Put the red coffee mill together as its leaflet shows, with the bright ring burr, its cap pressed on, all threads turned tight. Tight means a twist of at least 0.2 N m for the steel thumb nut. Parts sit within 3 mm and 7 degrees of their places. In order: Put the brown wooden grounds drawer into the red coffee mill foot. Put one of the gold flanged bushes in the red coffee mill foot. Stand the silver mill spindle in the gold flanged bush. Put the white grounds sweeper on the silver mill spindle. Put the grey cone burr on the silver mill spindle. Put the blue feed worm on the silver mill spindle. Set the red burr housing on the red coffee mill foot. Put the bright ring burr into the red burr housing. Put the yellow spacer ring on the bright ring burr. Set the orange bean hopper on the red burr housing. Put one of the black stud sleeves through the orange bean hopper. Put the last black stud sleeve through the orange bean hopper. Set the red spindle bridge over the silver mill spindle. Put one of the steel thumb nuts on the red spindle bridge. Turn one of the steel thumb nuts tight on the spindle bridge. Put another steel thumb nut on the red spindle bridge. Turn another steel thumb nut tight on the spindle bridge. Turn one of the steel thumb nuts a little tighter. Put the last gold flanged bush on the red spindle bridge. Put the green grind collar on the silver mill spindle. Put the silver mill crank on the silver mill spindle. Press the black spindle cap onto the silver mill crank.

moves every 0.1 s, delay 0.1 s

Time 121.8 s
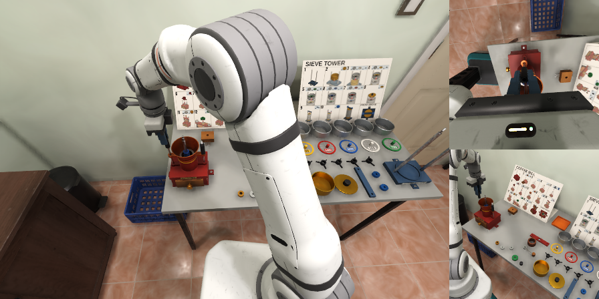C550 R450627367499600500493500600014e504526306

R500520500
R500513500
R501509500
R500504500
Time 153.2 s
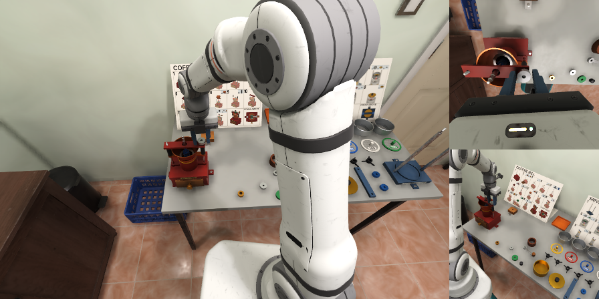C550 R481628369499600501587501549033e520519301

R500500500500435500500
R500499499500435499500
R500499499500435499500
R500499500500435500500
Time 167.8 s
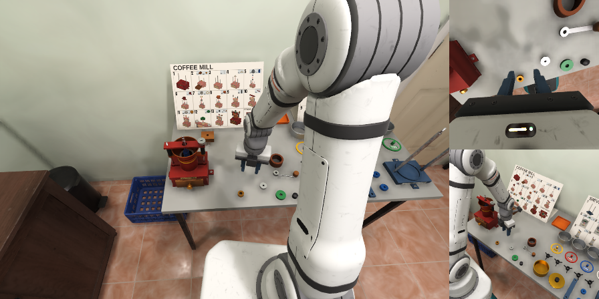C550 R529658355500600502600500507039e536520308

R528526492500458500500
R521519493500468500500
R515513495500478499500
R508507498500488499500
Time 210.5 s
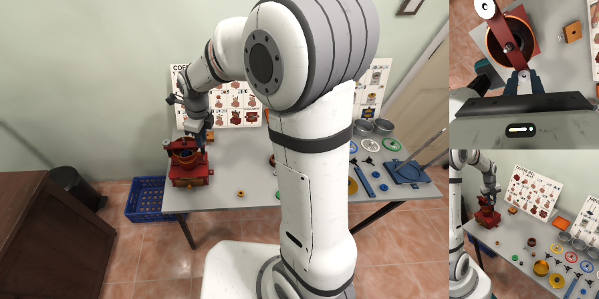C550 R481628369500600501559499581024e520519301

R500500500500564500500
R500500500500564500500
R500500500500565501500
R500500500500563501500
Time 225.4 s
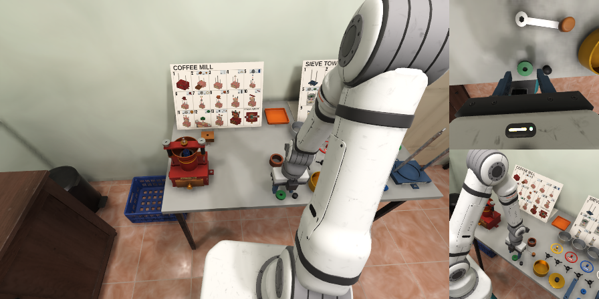C550 R556669343499600501600501507052e550523314

hold
hold
hold
R500508500
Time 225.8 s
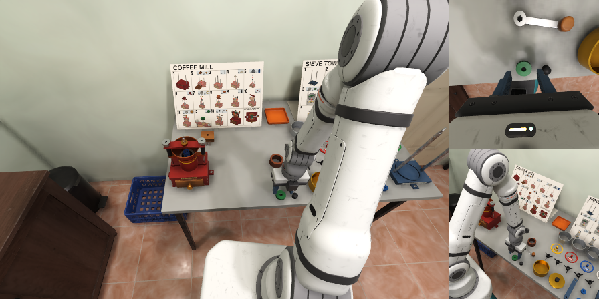C550 R556669343500600501600500507052e550523314

R500516500
R500520500
R500517500
R499511500
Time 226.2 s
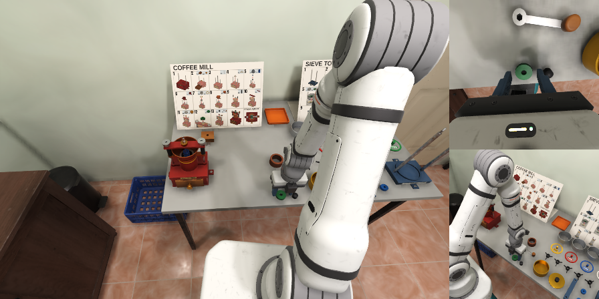C550 R556675343500600501600500507052e551527320

R500505500
hold
hold
hold
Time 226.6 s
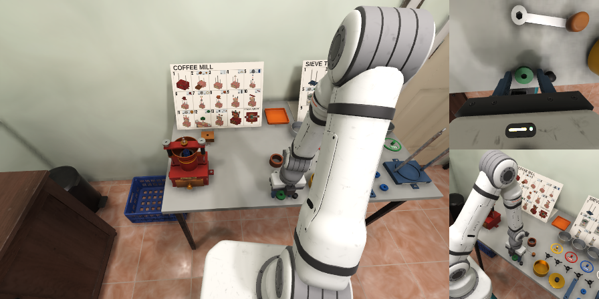C550 R556677344500600501600500507052e552528322

R499500500500500500475
hold
hold
hold
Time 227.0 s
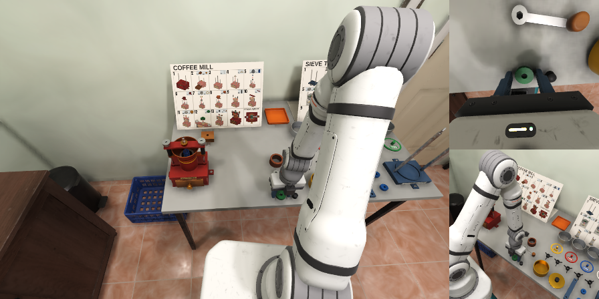C550 R556677344500600501600500507039e552528322

hold
hold
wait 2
R496492501
R490483503
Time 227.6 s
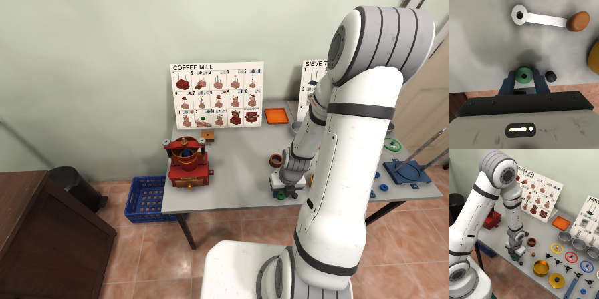C550 R554675344500600501600500506037e551528321

R483472505
R478464506
R473457507
R471454508
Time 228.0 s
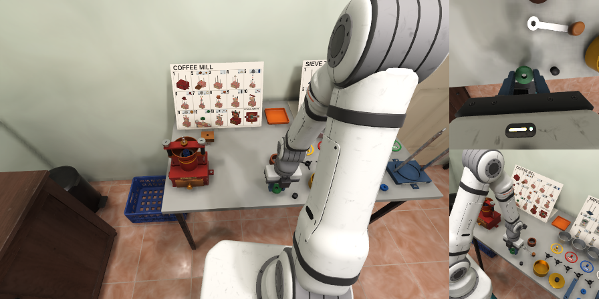C550 R547662346500600501600499507037e544519308

R470453509
R470453509
R468453509
R466455509
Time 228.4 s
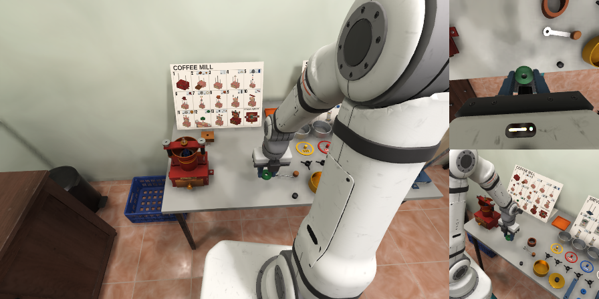C550 R534643349500600501600500507037e539513291

R463458510
R461461511
R457466513
R454470514
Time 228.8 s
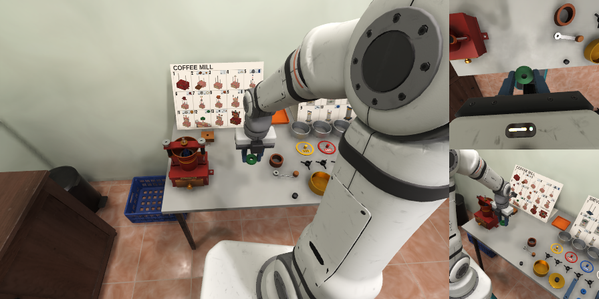C550 R518627353500600501600500507037e537511283

R451475514
R449479514
R448485515500500501500
R447489516
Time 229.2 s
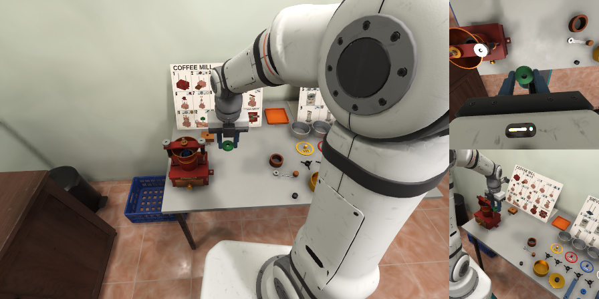C550 R496618359500600501600500506037e531512286

R446493516
R446495515
R449496514
R455497513
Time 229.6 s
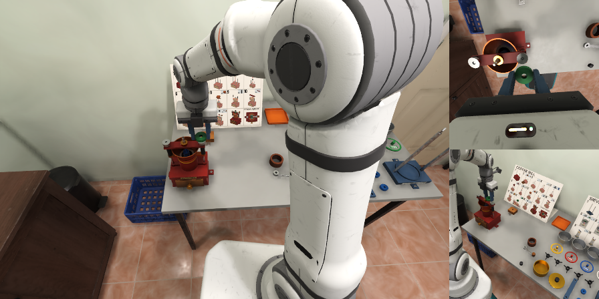C550 R477616364500600501600500506037e522516295

R466497510
R477498507
R488499503
hold
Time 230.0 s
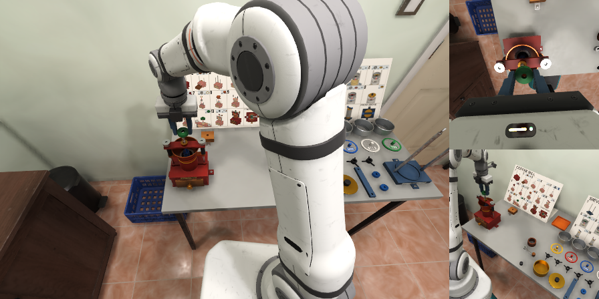C550 R466615367499600501600501507037e516519299

R499500500
hold
hold
R501507500
R501513501
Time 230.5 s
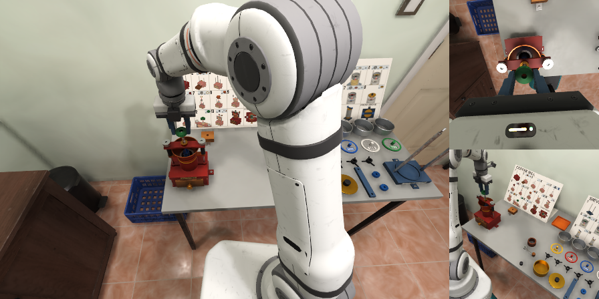C550 R466616368499600501600501507037e516519299

R500518501
R500517501
R500516499
R500514499
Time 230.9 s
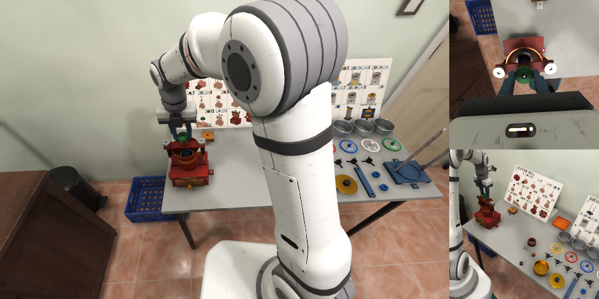C550 R466623368499600501600501507037e514521301

R500513500
R500510500
hold
hold
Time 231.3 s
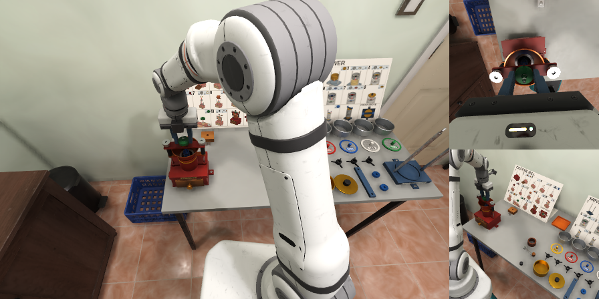C550 R466626368499600501600501507037e513521303

R500501500
hold
hold
R500501500500500500511
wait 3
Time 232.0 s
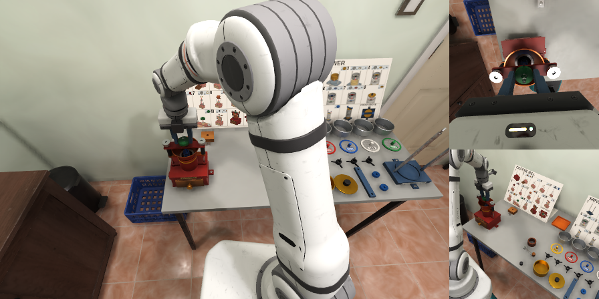C550 R466627368499600501600501507048e513521303

hold
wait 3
R501490500
R502481500500499500500
R509472500500496500500
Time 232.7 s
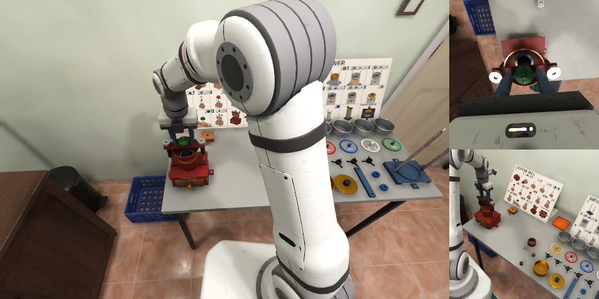C550 R466624368499600501600501507048e514521301

R517472500500493500488
R531482500500487500500
R542497499500482500500
R551510499500478500500
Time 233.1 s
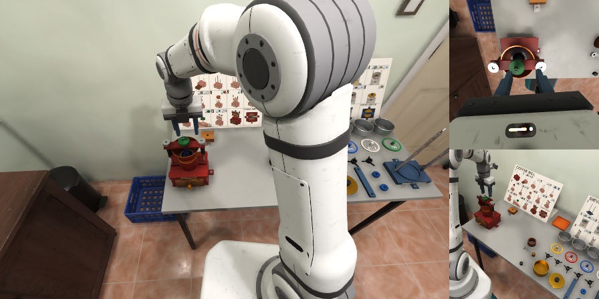C550 R477616368499600501597501523036e521517297

R554516499500476500500
R556519499500475499500
R556519500500475499500
R556520500500475499500
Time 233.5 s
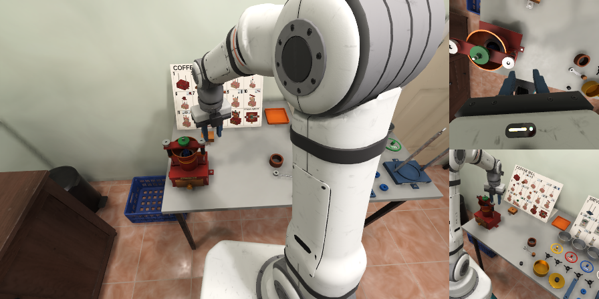C550 R496622368499600501586500551036e529515295

R555519499500475500500
R555519499500475500500
R556519499501476499500
R556520499501476499500
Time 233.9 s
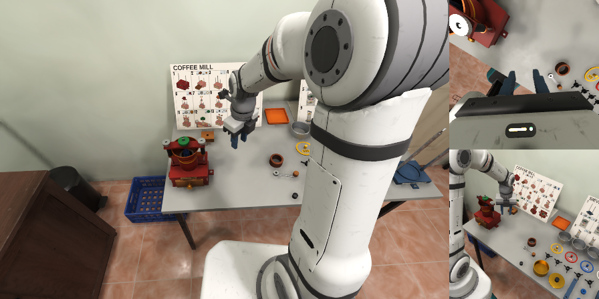C550 R522631368499600501561500579036e535515297

R555520499500475499500
R554523500500476499500
R551528500500477499500
R543536500500481499500
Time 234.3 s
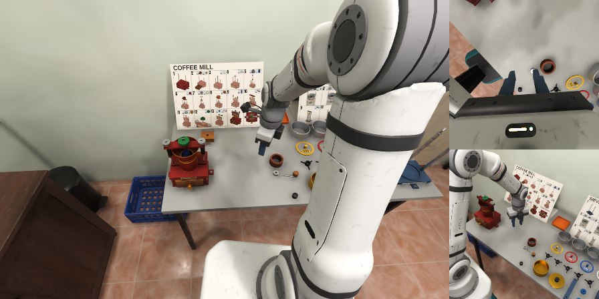C550 R543641368499600501532499595036e542517302

R534542500500484499500
R523546500500489499500
R514544500500494500500
R506535500501498500500
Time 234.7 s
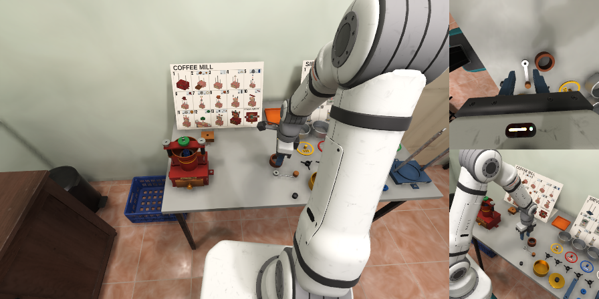C550 R554656368500600501516499599036e548524316

R502524500
R500513500
R500506500
hold
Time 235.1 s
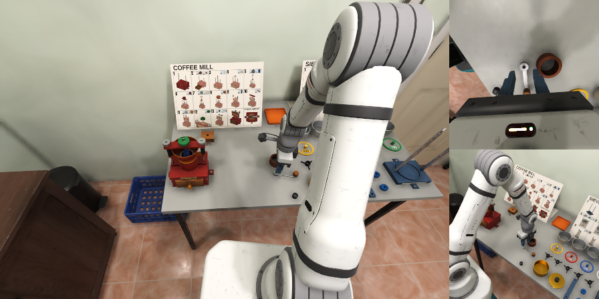C550 R555665368500600501515499599036e549527321

hold
hold
R500506499500499500500
R500512499
R500519499
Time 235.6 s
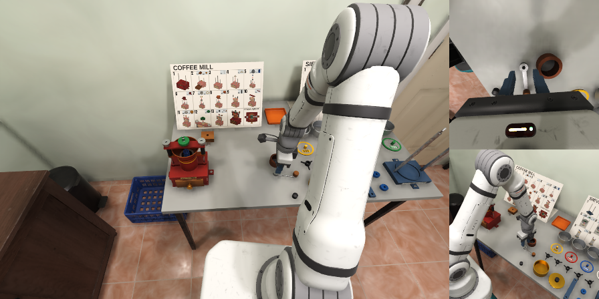C550 R555668368500600501514499599036e549528323

R500522500
R500520500
R500514500500499500500
R500507500
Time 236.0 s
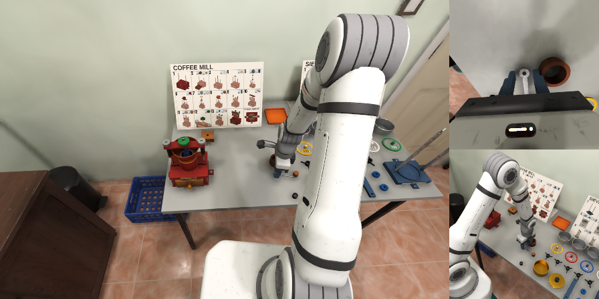C550 R555675368500600501514499599036e550533328

R500503500
hold
R500500500
R500500500500500500475
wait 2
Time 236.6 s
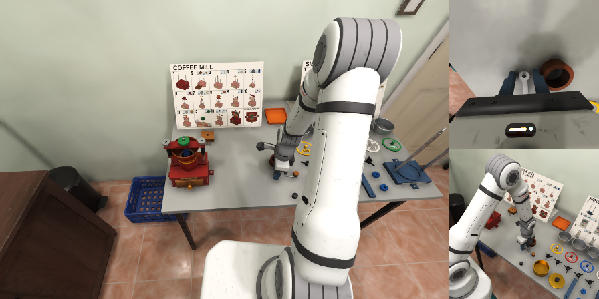C550 R555676368500600501514499599036e550534329

hold
hold
hold
hold
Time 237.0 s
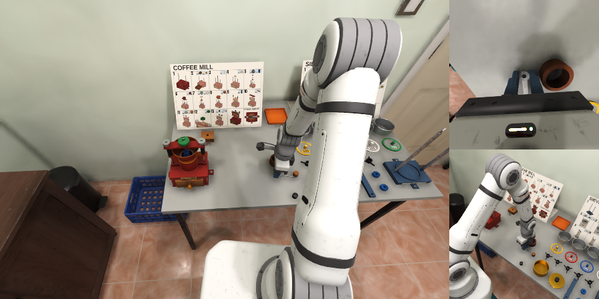C550 R555676368500600501514499599021e550534329

hold
R494492500
R488483500
R479471500500499499500
R473464499500498500500
R468457500500497500500
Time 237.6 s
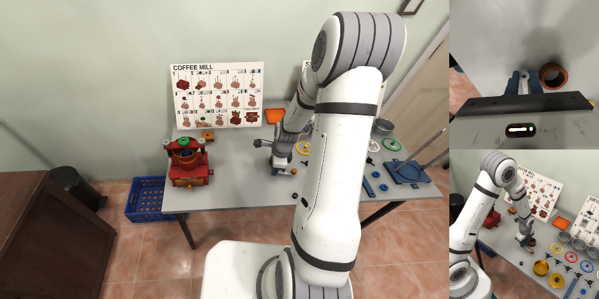C550 R547666368500600501512499599021e544527321

R465454500
R463453501499498500500
R462454500499497501500
R460456500500497501500
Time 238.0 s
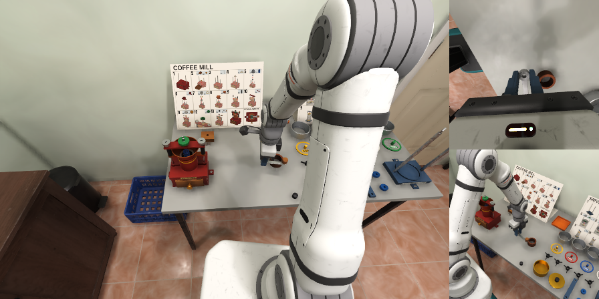C550 R534650368500600501510499600021e538519307

R458459500500497501500
R455462500500497500500
R453464501500497500500
R451467501500497500500
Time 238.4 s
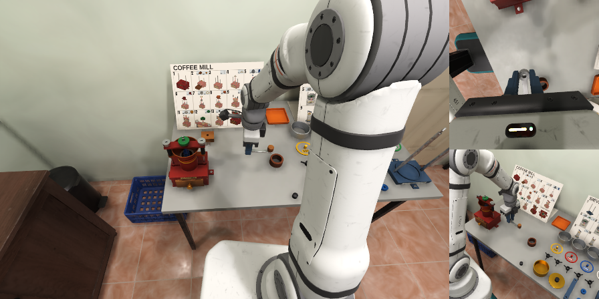C550 R517634367500600501505499600021e533515297

R450470501499496501500
R448473501499496501500
R446476501500496501500
R444479500500497500500
